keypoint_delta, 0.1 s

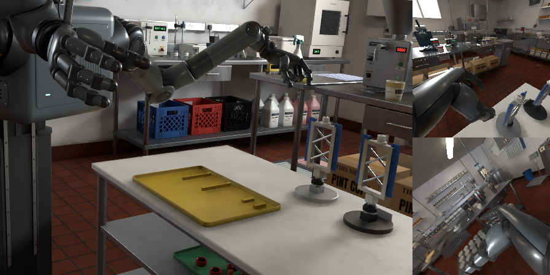R -99 81 660, 94 27 -20, -22 4 -97, 96, tips 17 -13 122, 29 106 123, 6 107 125, -18 107 121. L 306 206 1582, 26 81 -53, -94 7 -35, 28, tips 25 -14 124, 27 -80 125, 6 -36 73, -12 -33 68. Base. Camera 528, 2 25 97, 100 -7 0

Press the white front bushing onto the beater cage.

done
